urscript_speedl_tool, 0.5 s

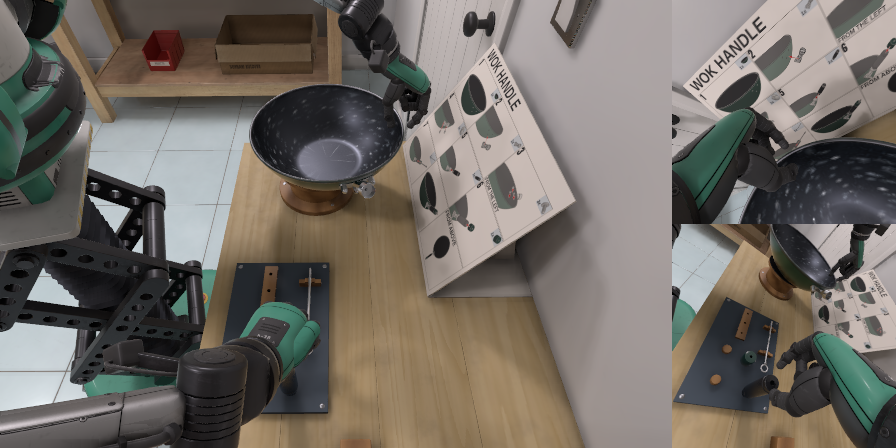R -80 504 184, 1 100 1, 27 -1 96, 16, tips 15 26 125, 22 71 127, 0 43 74, -10 41 66, -22 39 59. L 125 487 644, -9 100 -1, -99 -9 -7, 12, tips 15 -28 125, 16 -67 126, 6 -44 74, -10 -40 66, -21 -39 60. Base. Camera 646, -1 78 62, 100 1 0

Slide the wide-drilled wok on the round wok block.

speedl(in_tool([0.000, 0.000, 0.000, 0.00, 0.00, 0.00]), a=5) # right
rq_move(215) # right
set_thumb([0.000, 0.000, 0.000]) # right
set_index([0.000, 0.000, 0.000]) # right
set_middle([0.000, 0.000, 0.000]) # right
set_ring([0.000, 0.000, 0.000]) # right
set_little([0.000, 0.000, 0.000]) # right
speedl(in_tool([-0.001, -0.002, 0.018, -0.01, 0.01, -0.02]), a=5) # left
rq_move(255) # left
set_thumb([0.001, -0.016, -0.005]) # left
set_index([0.002, 0.015, -0.005]) # left
set_middle([0.000, 0.001, -0.002]) # left
set_ring([0.001, 0.000, -0.002]) # left
set_little([0.000, -0.001, -0.004]) # left
set_base([0.000, 0.000, 0.000])
